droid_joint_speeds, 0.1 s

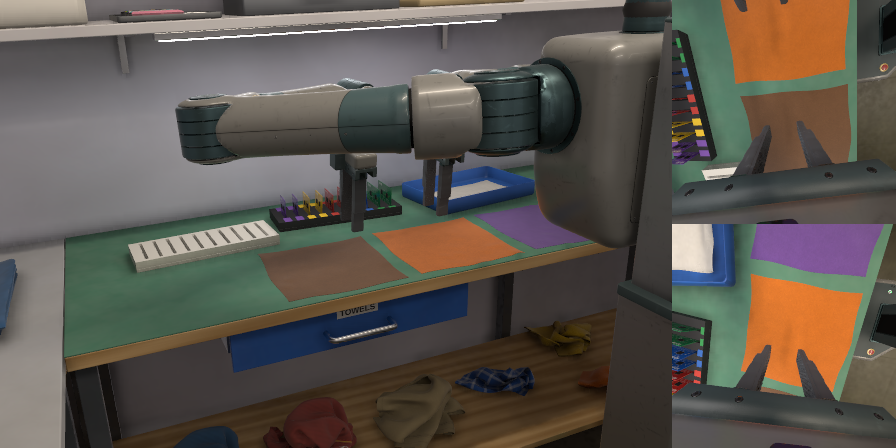R joints 84 5 -87 108 -101 96 13, 486 89 89, 11 -1 -99, -99 1 -11, 47. L joints 84 60 -87 131 80 -88 -20, 487 290 88, 12 0 -99, -99 1 -12, 48. Torso joints 656. Base. Camera -659 789 534, 87 -35 -34, -39 -92 -4

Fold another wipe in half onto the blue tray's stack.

[-0.07, -0.42, 0.01, -0.58, 0.10, -0.05, -0.09, 0.61, -0.07, 0.35, 0.01, -0.23, 0.12, 0.02, -0.60, 0.61, 0.000, 0.000, 0.000, 0.00]
